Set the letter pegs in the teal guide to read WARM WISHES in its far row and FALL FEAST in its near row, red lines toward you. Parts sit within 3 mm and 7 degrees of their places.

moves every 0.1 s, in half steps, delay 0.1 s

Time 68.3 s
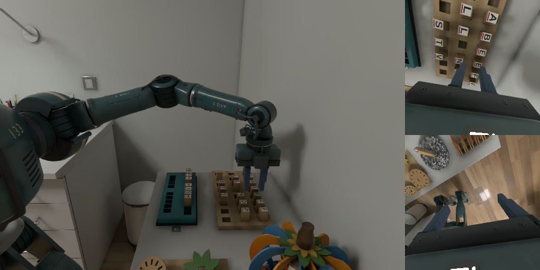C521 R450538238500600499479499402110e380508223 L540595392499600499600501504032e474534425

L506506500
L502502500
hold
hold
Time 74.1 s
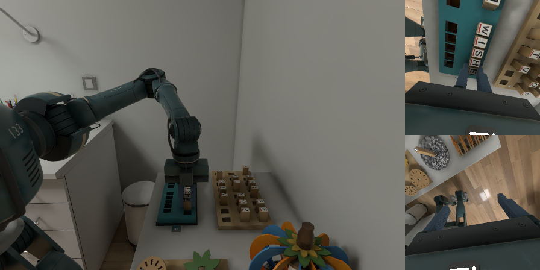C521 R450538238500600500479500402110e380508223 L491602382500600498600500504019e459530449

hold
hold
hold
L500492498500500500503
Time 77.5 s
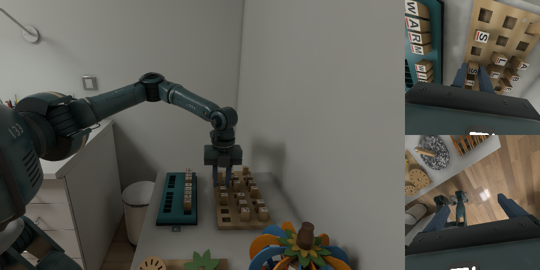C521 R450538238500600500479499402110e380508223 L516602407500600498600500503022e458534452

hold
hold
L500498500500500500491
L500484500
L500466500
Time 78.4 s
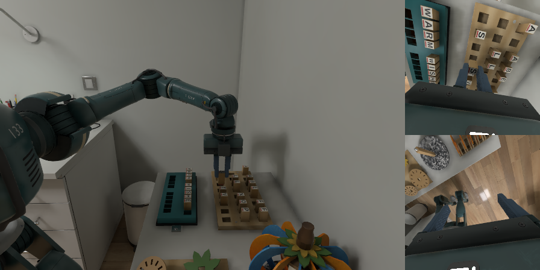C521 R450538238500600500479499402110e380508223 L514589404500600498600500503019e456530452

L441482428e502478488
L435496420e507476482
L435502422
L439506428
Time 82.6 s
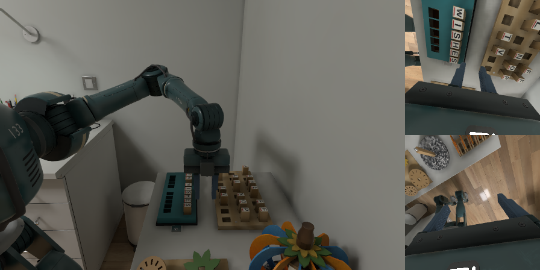C521 R450538238500600499479499402110e380508223 L512593380499600498600501504032e466526438

L604502510
L602502510
L594504509
L574510507
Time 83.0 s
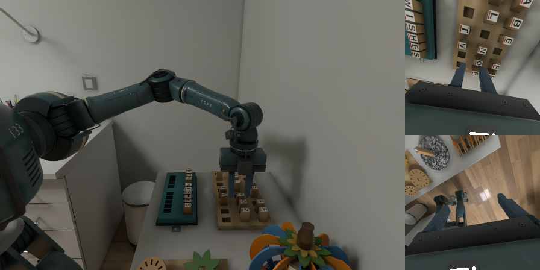C521 R450538238500600499479499402110e380508223 L531593382499600498600501504032e473531426

L552514504
L532514503
L516510501
L506506500
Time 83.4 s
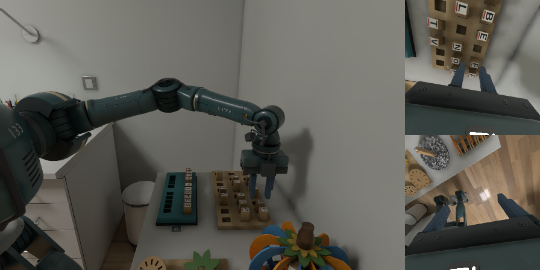C521 R450538238500600500479499402110e380508223 L541595384499600498600501504032e476534419

hold
hold
hold
L502500500
hold
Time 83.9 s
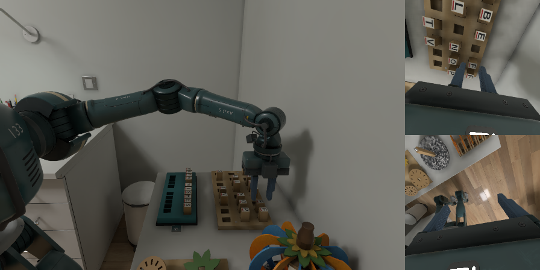C521 R450538238500600500479500402110e380508223 L542596384500600499600500504032e476535419

hold
hold
L498510500
L498520500
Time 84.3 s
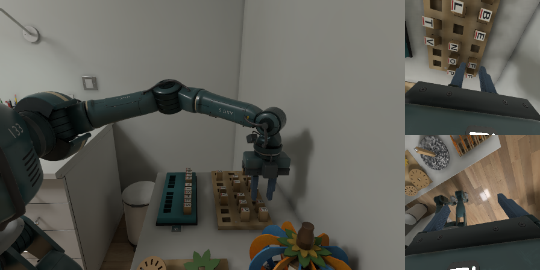C521 R450538238500600500479500402110e380508223 L542597383500600498600500504032e476535419

L500526500
L500524500500500500495
L500516500
L500510500
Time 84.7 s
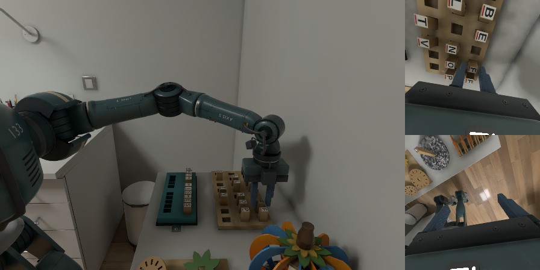C521 R450538238500600500479500402110e380508223 L542601384500600499600500504027e477537419

hold
hold
L500500500500500500485
hold
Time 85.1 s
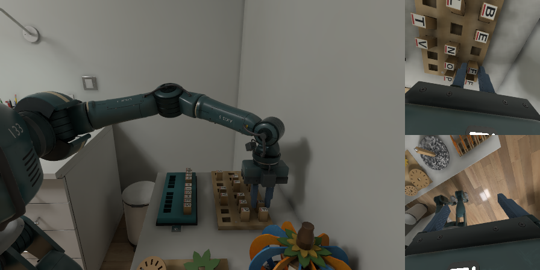C521 R450538238500600500479500402110e380508223 L542602384500600499600500504019e477537419

hold
hold
L500496500500500500491
L500484500
L498466500
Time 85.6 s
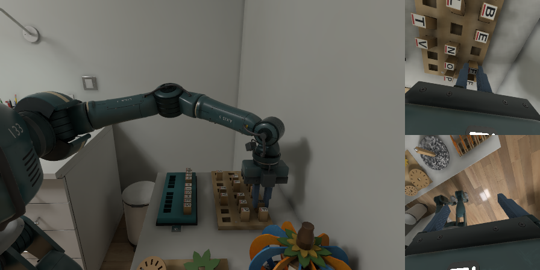C521 R450538238500600500479500402110e380508223 L542601384500600499600500504019e477537419

L496446502
L490432506e490460506
L469442519
L447462534
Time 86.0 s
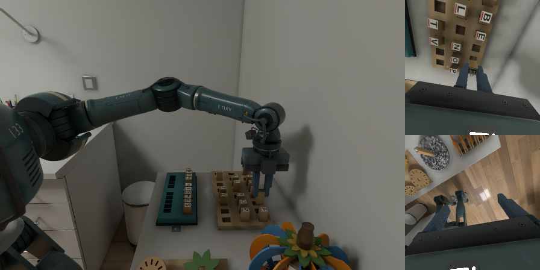C521 R450538238500600500479500402110e380508223 L538588385500600498600500504019e474529423

L430482545
L422494549
L418500549
L418500551
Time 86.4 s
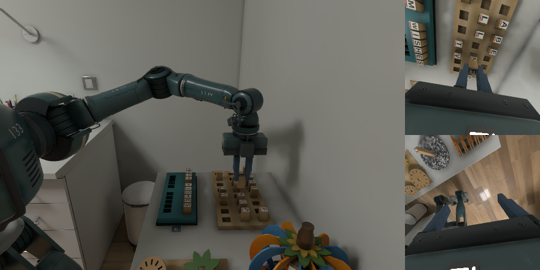C521 R450538238500600500479500402110e380508223 L522586395500600498600500504019e463527442

L418500551
L420500551
L420500551e436516566
L418500551
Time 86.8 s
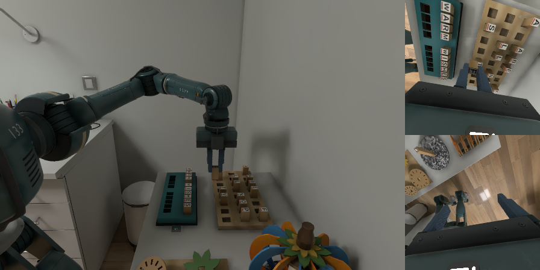C521 R450538238500600500479500402110e380508223 L506586404500600498600500504019e450530458

L418500551502498500500
L420500551
L422502549
L426506545
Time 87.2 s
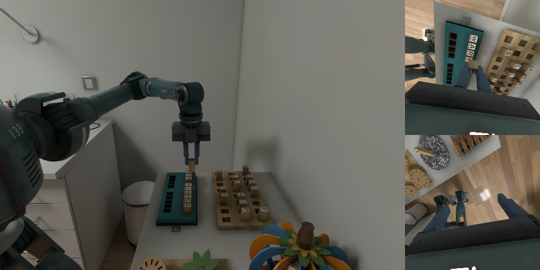C521 R450538238500600500479500402110e380508223 L486586416500600498600500504019e434540470

L439516538
L455526530
L473534519
L488536510
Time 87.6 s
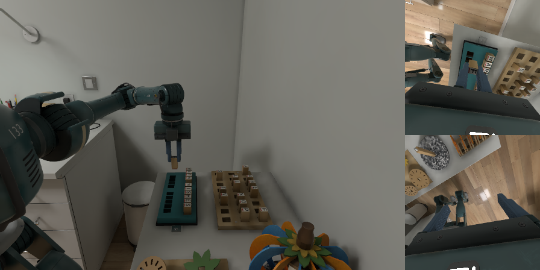C521 R450538238500600500479500402110e380508223 L476591422500600498600500504019e424550474

L494532504
L498524502
L500512500
L502504500
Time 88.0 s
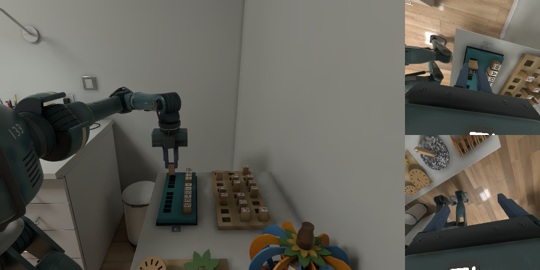C521 R450538238500600500479500402110e380508223 L475597422499600498600501504019e422552475

L500502500
hold
L500500500
hold
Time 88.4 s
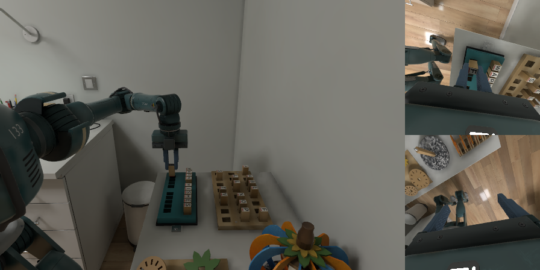C521 R450538238500600500479500402110e380508223 L475597422499600498600501504019e422552475

hold
L500502500498500500500
L502504498
L502508498
L500510500
L500512500
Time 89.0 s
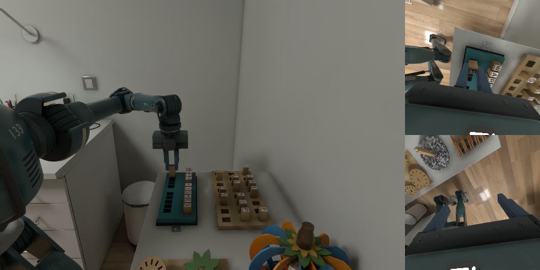C521 R450538238500600500479500402110e380508223 L475598422499600497600501504019e422552475

L500512500
L498512500500502500500
L498510500
L498512500
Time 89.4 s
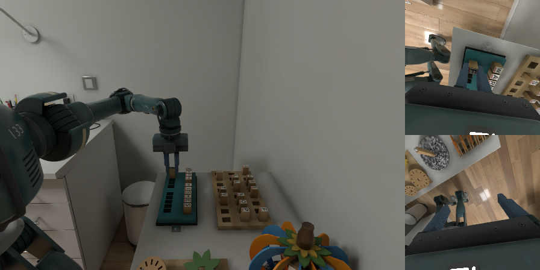C521 R450538238500600500479500402110e380508223 L475601422500600498600500503019e422553475

L498512500
L498510500
hold
hold
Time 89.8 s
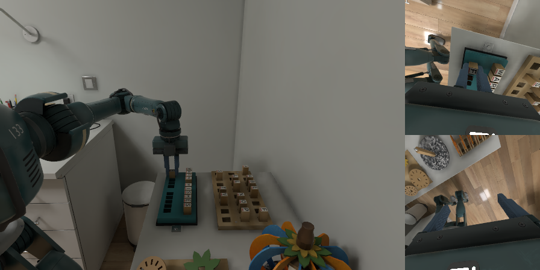C521 R450538238500600500479500402110e380508223 L475602422500600498600500503019e421553475

L500500500500500500500
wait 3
L500500500500500500510
hold
hold
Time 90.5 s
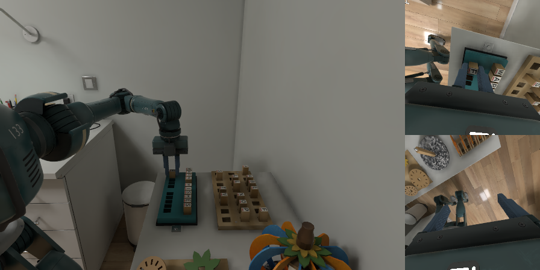C521 R450538238500600500479500402110e380508223 L475602422500600498600500503029e421553475

hold
L500500500500500500503
L500492500
L500480500
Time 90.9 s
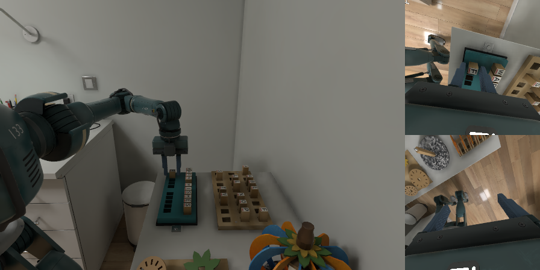C521 R450538238500600500479500402110e380508223 L475602422500600498600500503032e422553475

L506466500
L514460503498498502500
L536468505
L558482508500500500500
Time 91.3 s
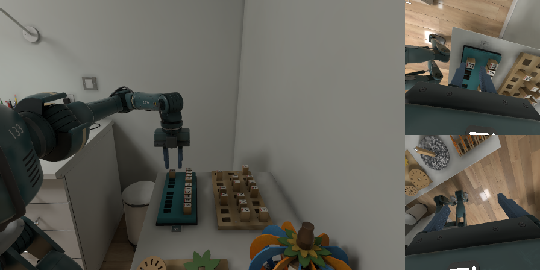C521 R450538238500600499479499402110e380508223 L481594423500600497600500504032e425550474

L576492511502502500500
L586496513
L590500513
L590502513e555462468
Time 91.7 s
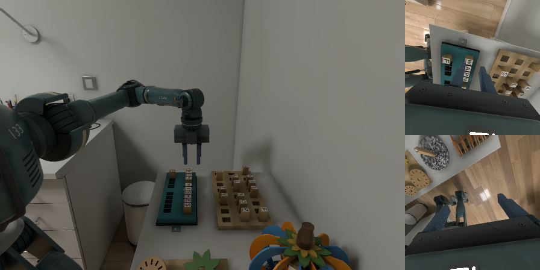C521 R450538238500600499479499402110e380508223 L497593426499600498600501503032e436542469

L590500513
L592500513
L592502513
L590502513502500500500
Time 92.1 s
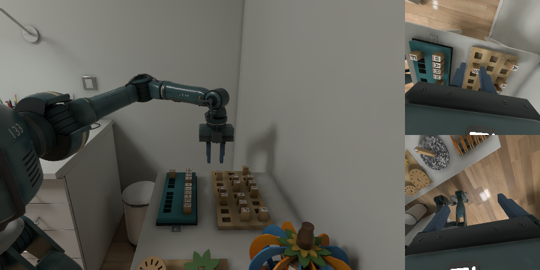C521 R450538238500600499479499402110e380508223 L517593429499600498600501504032e449536461

L588502511
L584504511
L570508511
L554512508
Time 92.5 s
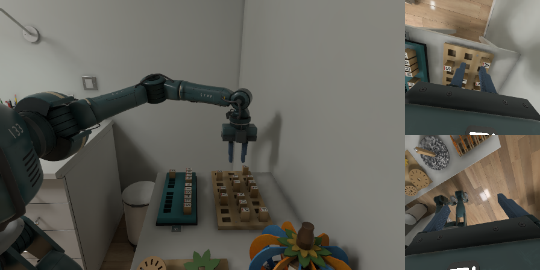C521 R450538238500600499479499402110e380508223 L536594432499600498600501504032e462535448

L534514505
L516512503
L506508502
hold
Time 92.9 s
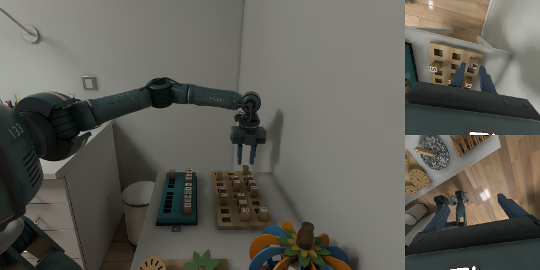C521 R450538238500600500479500402110e380508223 L539596433500600499600500504032e465537444

hold
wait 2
L500510502
L500520500
L500526500e502504498
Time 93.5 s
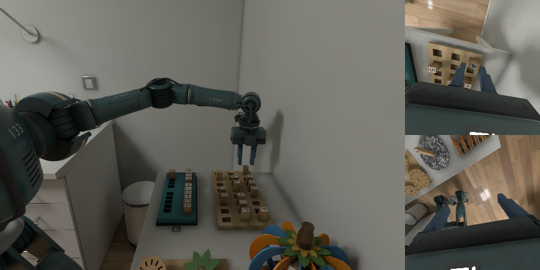C521 R450538238500600500479500402110e380508223 L539598433500600499600500504032e465538444

L500524500500500500495
L502516498
L500510500
hold
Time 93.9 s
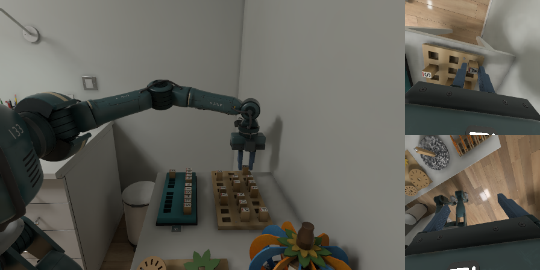C521 R450538238500600500479500402110e380508223 L539602433500600499600500504027e466539443

hold
L500500500500500500485
hold
hold
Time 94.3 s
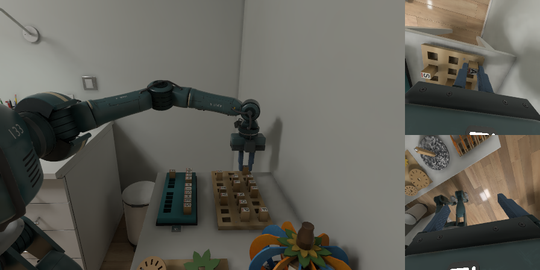C521 R450538238500600500479500402110e380508223 L539602433500600499600500504019e466539444

hold
L500498500500500500491
L500484500
L500466500
L496444500
